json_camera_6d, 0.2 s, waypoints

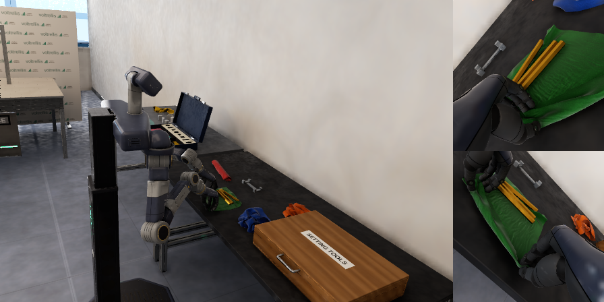R -89 284 1829, 1 92 40, 77 -26 58, 0, tips 14 38 125, 21 51 126, 4 49 126, -12 47 122, -28 49 109. L -104 229 2023, -8 93 35, -98 -1 -21, 23, tips 15 -28 125, 21 -66 126, 4 -66 125, -12 -67 122, -28 -69 109. Base. Camera 1799, 8 -93 -35
{"right": {"position": [-0.089, 0.284, 1.829], "rotation": [-0.640, -0.299, 0.708, 0.769, -0.260, 0.584], "gripper": 0.000, "thumb": [0.014, 0.038, 0.125], "index": [0.021, 0.051, 0.126], "middle": [0.004, 0.049, 0.126], "ring": [-0.012, 0.047, 0.122], "little": [-0.028, 0.049, 0.109]}, "left": {"position": [-0.104, 0.229, 2.023], "rotation": [0.190, 0.358, -0.914, -0.978, -0.009, -0.207], "gripper": 0.023, "thumb": [0.015, -0.028, 0.125], "index": [0.021, -0.066, 0.126], "middle": [0.004, -0.066, 0.125], "ring": [-0.012, -0.067, 0.122], "little": [-0.028, -0.069, 0.109]}, "base": [0.000, 0.000, 0.000]}

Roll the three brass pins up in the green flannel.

{"right": {"position": [-0.089, 0.283, 1.829], "rotation": [-0.640, -0.299, 0.708, 0.768, -0.260, 0.585], "gripper": 0.000, "thumb": [0.017, 0.060, 0.117], "index": [0.020, 0.039, 0.121], "middle": [0.005, 0.042, 0.122], "ring": [-0.012, 0.048, 0.122], "little": [-0.028, 0.049, 0.109]}, "left": {"position": [-0.106, 0.230, 2.024], "rotation": [0.190, 0.358, -0.914, -0.978, -0.012, -0.208], "gripper": 0.014, "thumb": [0.015, -0.032, 0.124], "index": [0.021, -0.060, 0.125], "middle": [0.004, -0.063, 0.125], "ring": [-0.012, -0.062, 0.122], "little": [-0.028, -0.063, 0.109]}, "base": [0.000, 0.000, 0.000]}
